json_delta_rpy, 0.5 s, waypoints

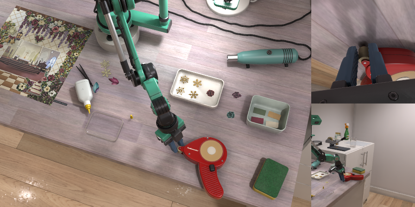R 321 310 26, 16 30 -94, -88 47 0, 15. Camera 686 422 1101, -40 -18 -90, -33 94 -4

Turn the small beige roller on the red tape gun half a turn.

{"arm": {"position": {"x": -1.6, "y": 0.5, "z": 0.0}, "rotation": {"roll": 0.0, "pitch": 0.0, "yaw": -10.1}, "grip": 0.39}}
